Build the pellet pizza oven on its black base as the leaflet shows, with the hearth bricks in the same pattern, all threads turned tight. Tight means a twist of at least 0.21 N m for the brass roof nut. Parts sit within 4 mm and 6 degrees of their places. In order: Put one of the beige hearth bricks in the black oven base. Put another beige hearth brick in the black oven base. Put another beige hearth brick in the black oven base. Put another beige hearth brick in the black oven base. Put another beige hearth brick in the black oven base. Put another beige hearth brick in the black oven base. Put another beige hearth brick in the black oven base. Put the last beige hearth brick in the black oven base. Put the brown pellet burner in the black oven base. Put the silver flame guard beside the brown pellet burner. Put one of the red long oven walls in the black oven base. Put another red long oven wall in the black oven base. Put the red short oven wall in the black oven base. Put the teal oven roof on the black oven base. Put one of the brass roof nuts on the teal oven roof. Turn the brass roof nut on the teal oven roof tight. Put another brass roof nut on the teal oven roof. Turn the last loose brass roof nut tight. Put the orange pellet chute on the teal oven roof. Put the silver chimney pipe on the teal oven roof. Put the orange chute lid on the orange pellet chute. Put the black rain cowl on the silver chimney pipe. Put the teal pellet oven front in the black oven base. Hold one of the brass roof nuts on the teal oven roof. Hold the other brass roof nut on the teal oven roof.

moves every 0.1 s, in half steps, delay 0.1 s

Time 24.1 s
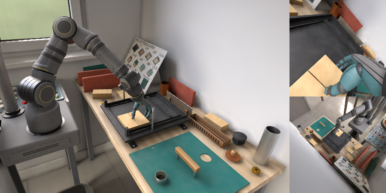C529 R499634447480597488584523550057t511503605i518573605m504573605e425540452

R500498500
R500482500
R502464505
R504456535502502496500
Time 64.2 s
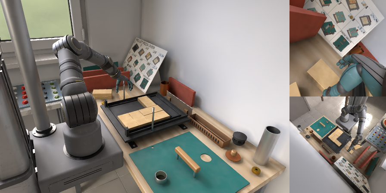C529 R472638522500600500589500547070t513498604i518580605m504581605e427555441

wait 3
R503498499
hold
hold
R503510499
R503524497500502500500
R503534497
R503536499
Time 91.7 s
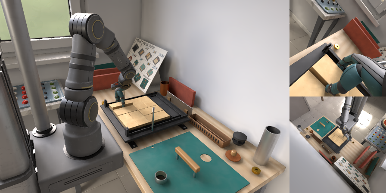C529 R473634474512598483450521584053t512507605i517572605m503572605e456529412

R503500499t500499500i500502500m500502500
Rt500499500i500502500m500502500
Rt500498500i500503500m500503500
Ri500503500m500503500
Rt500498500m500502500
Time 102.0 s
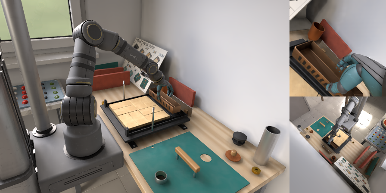C529 R530626482500600500586500550045t512510605i517568605m503568605e452539430

hold
hold
hold
R500502500
R499508502499500502500
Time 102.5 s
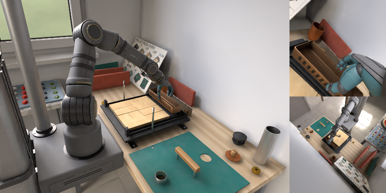C529 R530626482500600500586500550045t512510605i517568605m503568605e452538430

R499512502
R502514501
R503512499
R501510498
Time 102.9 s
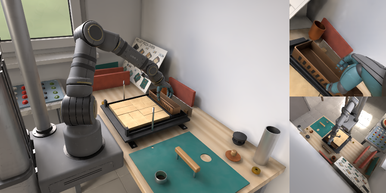C529 R530628482500600499586501550045t512510605i517568605m503568605e452539431

R501506498
hold
hold
hold
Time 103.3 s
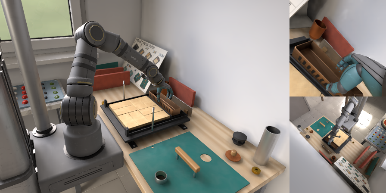C529 R530629482500600499586501551045t512510605i517568605m503568605e453540431

hold
R501508498
R501516498
R501518498
hold
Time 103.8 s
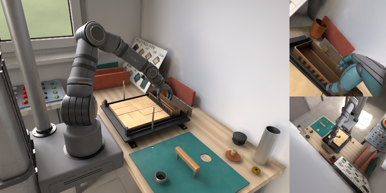C529 R530631482500600499586501550045t512510605i517568605m503568605e453540431

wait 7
R503500499t501512498i500492499m500495499
Rt501500500i500499500m500499500
Rt500499500i500501500m500501500
Rt500499500i500502500m500502500
Rt500499500i500503500m500503500
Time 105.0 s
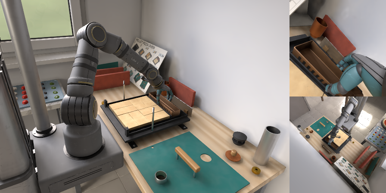C529 R530632482500600499586501550051t512507604i517570605m503570605e454540432

Rt500499500i500503500m500503500
Rt500497500i500503500
Rt500498500
R500492500
R501474498t500501500
R518462508
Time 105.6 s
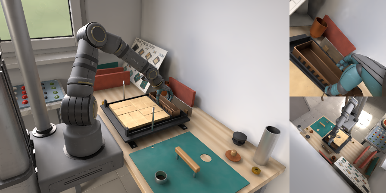C529 R530631482500600499586501551055t512505604i517573605m503572605e454540432

R550460525502498501500
R583470544i501500500
R606484556
R604500556501496498500t500506500i500494500m500494500
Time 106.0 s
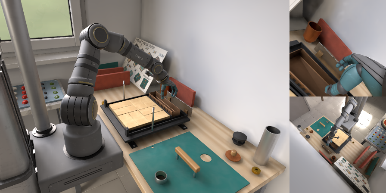C529 R539626488499600500586501551054t512506604i518573605m503572605e459544435

R591514547t500511500i500488500m500489500
R567520532t500512500i500487500m500488500e550554529
R540516518t500511500i500488500m500488500
R518508508t500510500i500495500m500495500
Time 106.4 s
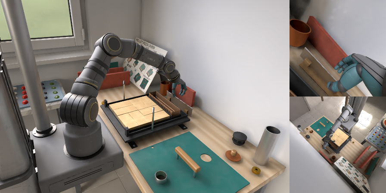C529 R551628494500600499585500552032t512516605i518561605m503561605e467551439

Rt500503500i500495500m500495500
Rt500503500
Rt500503499
Rt501511497i500494498m500496498
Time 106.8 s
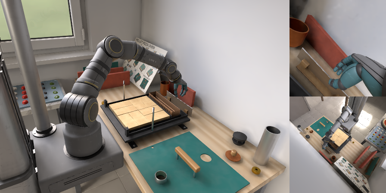C529 R552628495500600500585500552020t512522605i518555605m503555605e469553441

R501506498t500503500i500498500m500499500
R501516498t501507498i500495499m500497499
R503528499500502500500t500496501i500503501m500502501
R504534502500504500500
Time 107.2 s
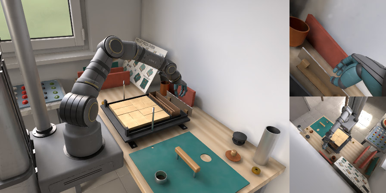C529 R552630495500600500585500552010t513529603i518551604m503553605e469554441

R504534502
R504528502502504501500
R503522499t500503500i500496500m500495500
hold
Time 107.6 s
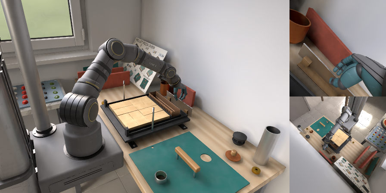C529 R553635495500600500586500551017t513525604i518554605m503555605e470556442

R501506498t500504500i500495500m500495500
Rt500503501i500495500m500495500
Rt500503501i500495500m500495500
Rt500504500i500495500m500494500
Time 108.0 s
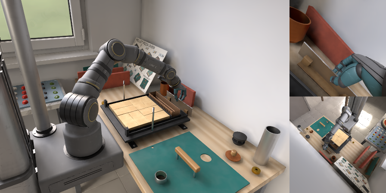C529 R553636495500600500586500550007t513529605i518548605m503548605e470557442

Rt500506500i500495500m500495500
Rt499506500i500496500m500499500
Rt500503499i500497499m501498499
Rt501508496i499494497m501495497
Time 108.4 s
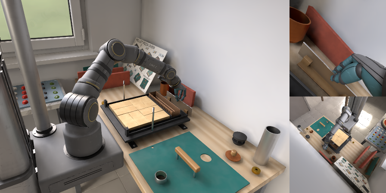C529 R553636495500600501586500550000t513532605i518545606m503545606e470557442

Rt502514493i499490495m501493496
Rt502516493i499489495m500493496
hold
Rm500494497
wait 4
R499496497
hold
hold
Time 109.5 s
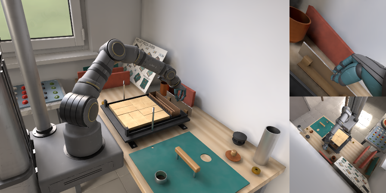C529 R553636495500600500586500550000t513533604i518543605m503544605e470557442

hold
hold
R501482498
R501464498
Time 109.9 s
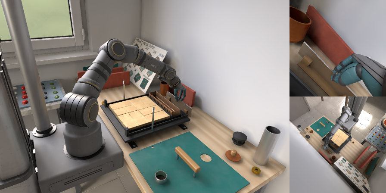C529 R552636495500600500586500550000t513533604i518543605m503544605e470557442

R501428498
R499396497
R492370494
R482358487
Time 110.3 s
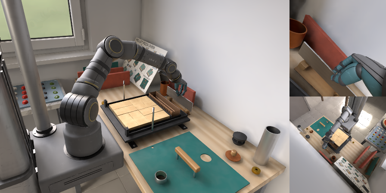C529 R552626495500600501586500550000t513533604i519543605m503544605e468554441

R462362477
R442376463e434436453
R415408449
R396446438
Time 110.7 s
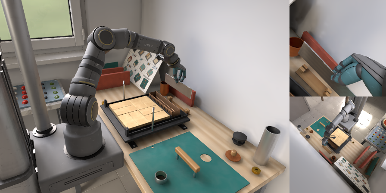C529 R545603490500600501586499550000t513533604i519543605m503544605e458542433

R387496434
R391540436
R412580447
R435602460
